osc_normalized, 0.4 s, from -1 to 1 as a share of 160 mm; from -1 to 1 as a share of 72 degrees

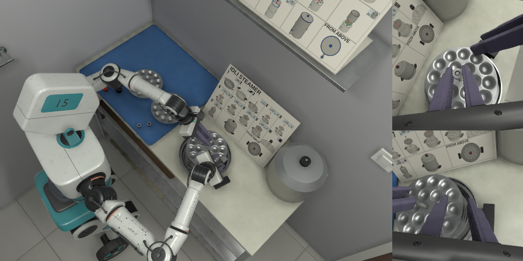R 536 -334 1016, 60 23 -77, -8 -94 -34, 38. L 542 -241 1046, 36 -45 -82, -79 -62 0, 18. Base. Camera 55 -707 2394, 31 35 -88, 82 -57 6

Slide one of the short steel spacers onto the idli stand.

[0.000, 0.000, 0.000, 0.000, 0.000, 0.000, 0.41, 0.004, -0.001, -0.012, 0.000, 0.000, 0.000, 1.00, 0.000, 0.000, 0.000]
